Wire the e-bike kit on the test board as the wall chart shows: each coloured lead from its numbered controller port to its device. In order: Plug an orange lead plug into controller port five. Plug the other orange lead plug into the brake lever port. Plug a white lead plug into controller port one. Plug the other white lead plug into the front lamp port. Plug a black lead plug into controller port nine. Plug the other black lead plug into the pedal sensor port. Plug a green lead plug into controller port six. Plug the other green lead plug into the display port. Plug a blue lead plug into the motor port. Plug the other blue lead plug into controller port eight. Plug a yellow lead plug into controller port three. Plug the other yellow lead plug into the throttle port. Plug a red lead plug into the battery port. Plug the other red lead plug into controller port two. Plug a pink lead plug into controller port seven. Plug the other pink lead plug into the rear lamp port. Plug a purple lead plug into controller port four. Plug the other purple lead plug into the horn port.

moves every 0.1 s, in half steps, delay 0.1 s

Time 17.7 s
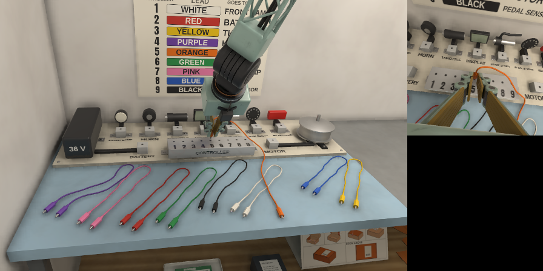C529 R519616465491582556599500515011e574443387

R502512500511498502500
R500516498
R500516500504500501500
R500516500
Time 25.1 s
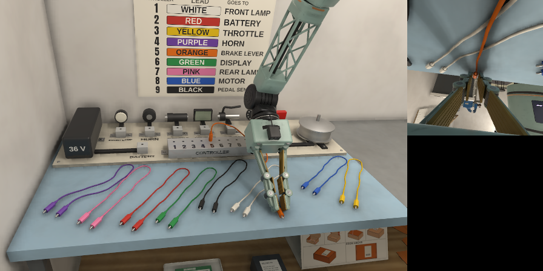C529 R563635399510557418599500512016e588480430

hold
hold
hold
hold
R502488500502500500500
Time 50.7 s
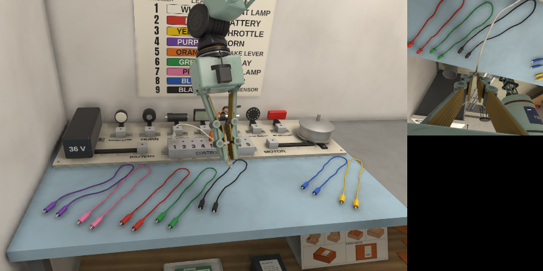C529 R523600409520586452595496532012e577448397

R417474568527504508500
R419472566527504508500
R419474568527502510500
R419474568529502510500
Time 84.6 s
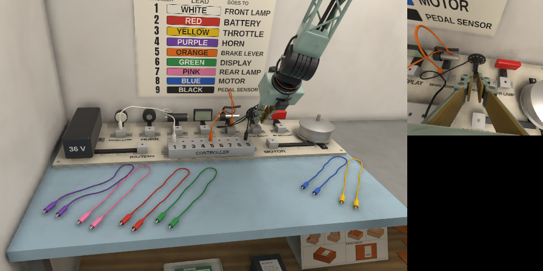C529 R566620502490579561599500516011e601443418

R501516498
R500518500
R502520500
R502522500
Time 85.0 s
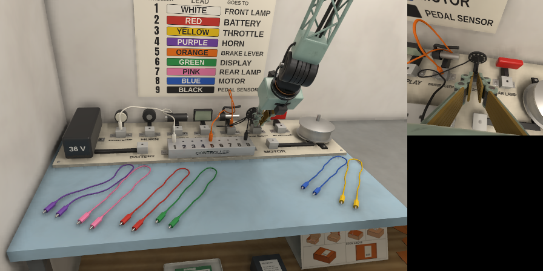C529 R566622502490578562599500516011e600446418

R502520500
hold
R500504502
R502496500
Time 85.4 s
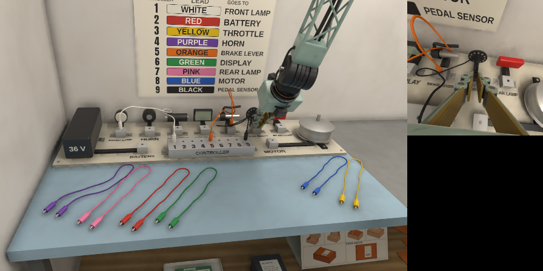C529 R566624502491578562599500516011e599447419

hold
hold
R500498500502500500510
R500498500500500498509
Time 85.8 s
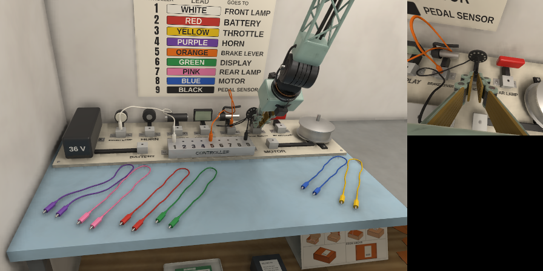C529 R566624502490578561599500516011e600446419

hold
R502498500500500500500
hold
R500502500
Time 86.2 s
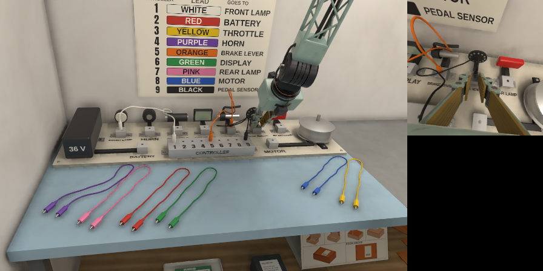C529 R566623502490579561599500516021e600446419

hold
hold
hold
R501488494
R503474485500500500506
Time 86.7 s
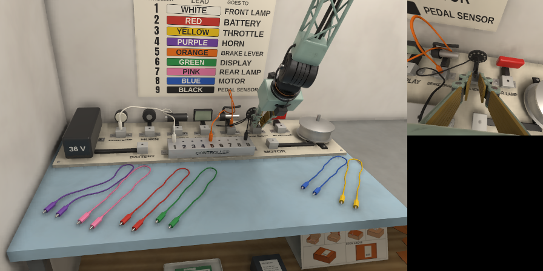C529 R566623502490579561599500516021e600446419

R506452472496504501500
R506438464492506500500
R506434462487506499500
R504438464485508497500
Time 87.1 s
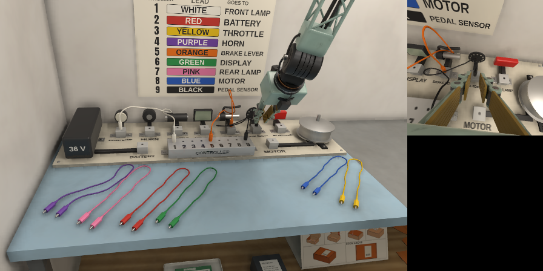C529 R567615497491580560599501514027e602438413

R500444465483508498500
R494450464484508500500
R491456463485508499500
R491464463487506499500
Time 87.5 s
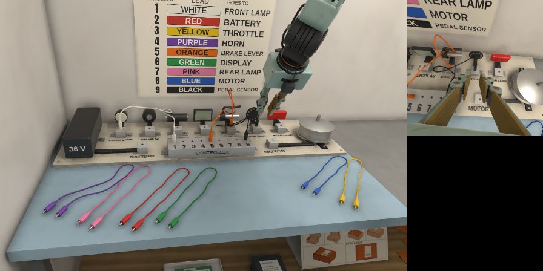C529 R567603489494585552600502509027e607426405

R487470460487506499500
R482474457485506499500
R473480455485504499500
R468482452485504499500
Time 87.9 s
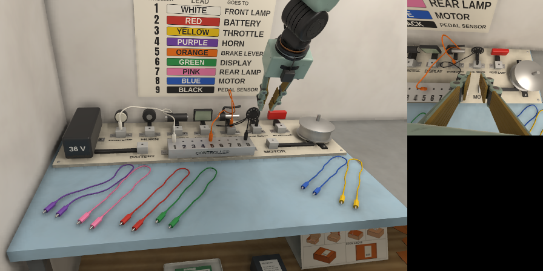C529 R564596480497590544600502504027e609419397

R465486446484506500500
R460496443482506500500
R455502439480506501500
R450504434478508501500
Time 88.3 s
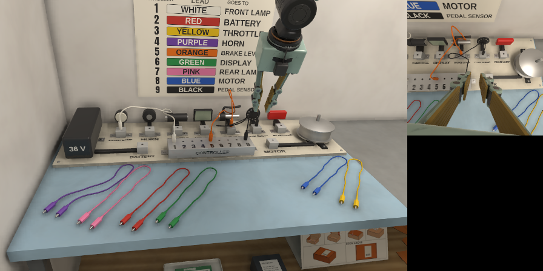C529 R557593471498593536600502500027e607417393

R444508425474508502500
R436514418472508502500
R435518412468510503500
R432520409466510504500
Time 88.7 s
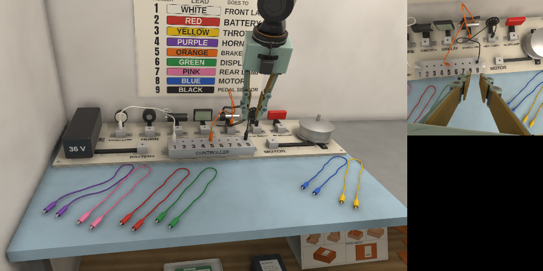C529 R545595454500598520600502493027e599420389

R430520411463510507500
R432522411461510509500
R433522413461512509500
R435522412459512509500
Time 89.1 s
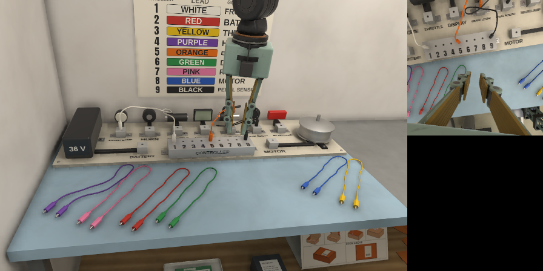C529 R531599436498600497599502484027e592426390

R433524413460510511500
R435524412458510514500
R434522410458510514500
R434522410456510514500
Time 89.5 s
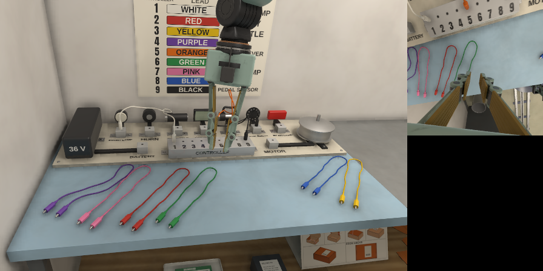C529 R518603418492596473597502476027e586435393

R435524412456510514500
R437526414457512516500
R437528414457514518500
R443534421459514518500
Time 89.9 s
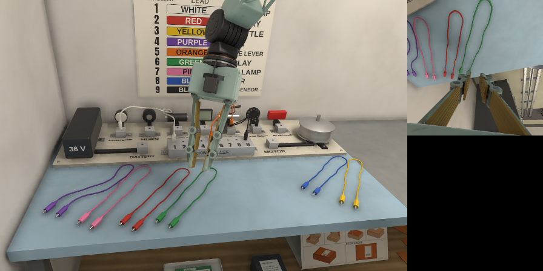C529 R505608400482584449595501469027e578447397

R449540430459514518500
R464552449458516516500
R479560472460518515500
R492554492470516513500
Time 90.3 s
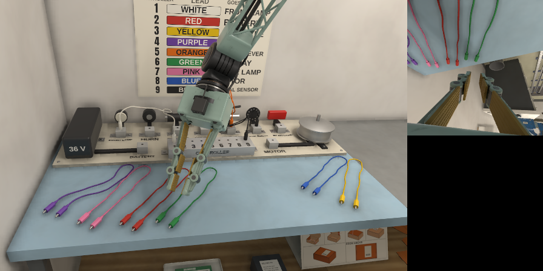C529 R495617387470567432592500460027e572464405

R500540498482510510500
R502522500491506506500
hold
hold
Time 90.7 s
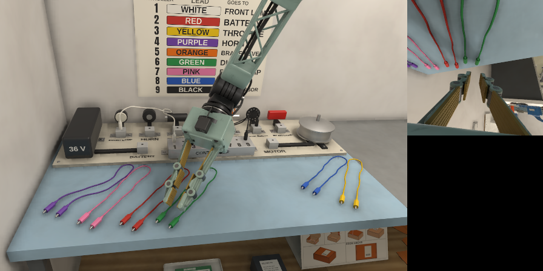C529 R495623386463558427589500455027e572472410

hold
R500512500
R502524500500502500500
R502538500500506500500
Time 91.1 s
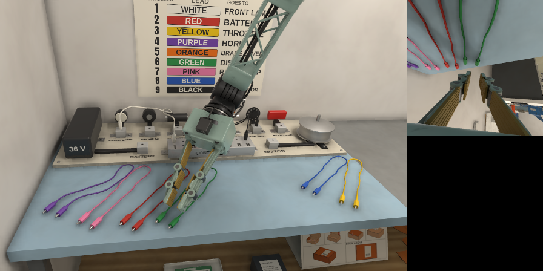C529 R495625386463557427589500454027e571475411

R502542500500508500500
R504538499
R502530500502504500500
R502518500502504500500
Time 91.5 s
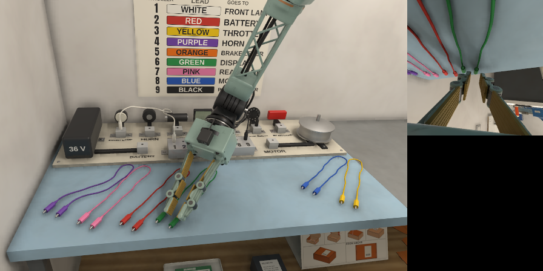C529 R495632386460557428587500451027e570479412

R500510500
R500506500
hold
R500504500500500500490
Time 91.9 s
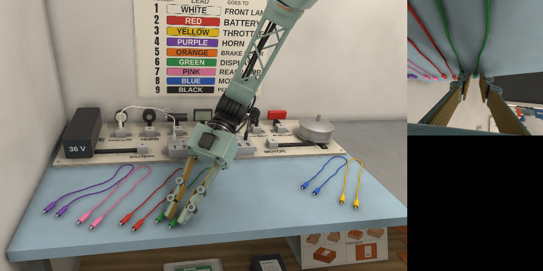C529 R496635386459557429586500450027e570480413

R500504500500500500490
R500504500502500500490
hold
R500502500500500500483
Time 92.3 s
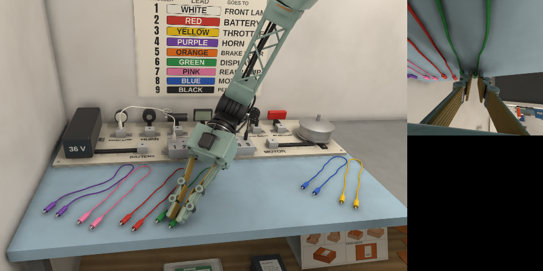C529 R496635386459557429586500450017e570480413

hold
hold
R498502500502500500500
hold
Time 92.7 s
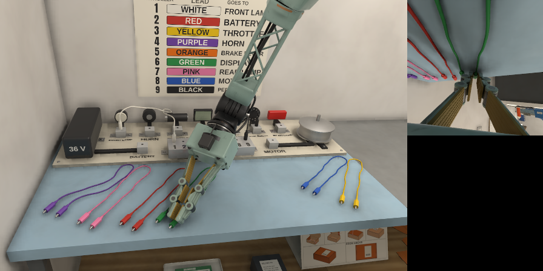C529 R496635386459557429586500450011e570480413

hold
hold
R500490498502500500500
R500474498506498499500
R500450498516494496500
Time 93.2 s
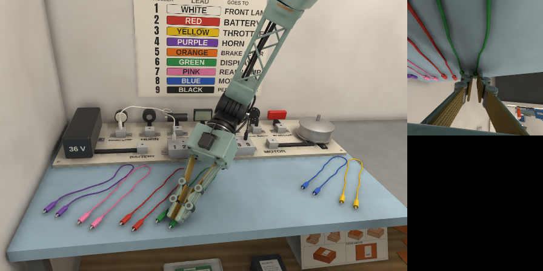C529 R495634386459558430586500450011e570477412

R500432500527490494500
R501420506535488492500
R508418519539486491500
R517428539539486489500
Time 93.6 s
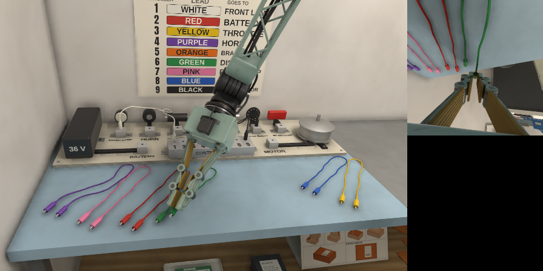C529 R496620387464571439589507455011e574455400

R525440556537486490500
R533456570537486490500
R536468578539486491500
R539476581539486491500
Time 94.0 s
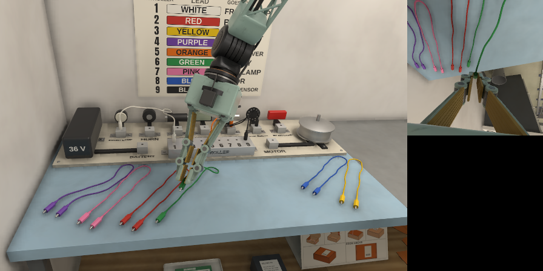C529 R501609399473586456593512466011e581440393

R542480583541486491500
R540482585540488489500
R540482585540488489500
R542482583540488489500
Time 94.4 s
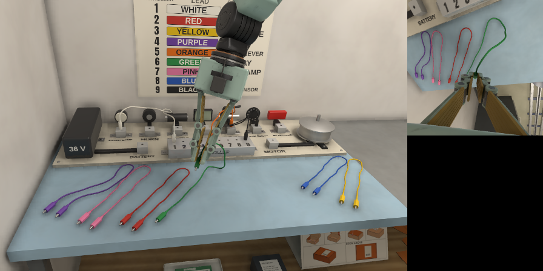C529 R510605415480595477596515478011e587431390

R542484583543488490500
R542484583543488490500
R540484583543488490500
R534488578539490491500
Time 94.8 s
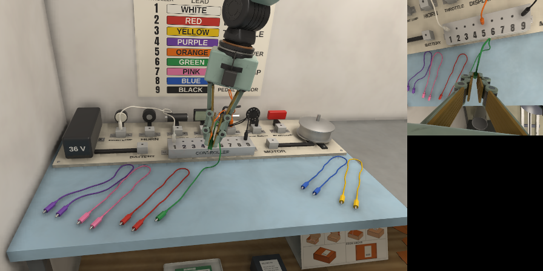C529 R517602430485599497598515489011e590427387

R529490573537492491500
R524494568533492490500
R518498561531492493500
R513500558529492493500
